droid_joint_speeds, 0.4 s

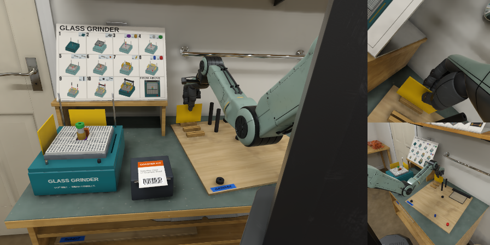R joints -42 34 74 1 -65 -2, 614 518 107, 8 8 -99, 72 69 11, 0, tips 20 47 148, 31 65 150, 8 64 150, -13 49 71. Torso joints 648. Base. Camera -291 122 509, 81 38 -44, 44 -90 5

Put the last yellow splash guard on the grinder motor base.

[0.00, 0.00, 0.58, 0.15, -0.59, -0.21, 1.00, 0.000, 0.000, 0.000, 0.000, 0.000, 0.000, 0.000, 0.000, 0.000, 0.000, 0.002, -0.005, 0.000, 0.000, 0.000, 0.000]
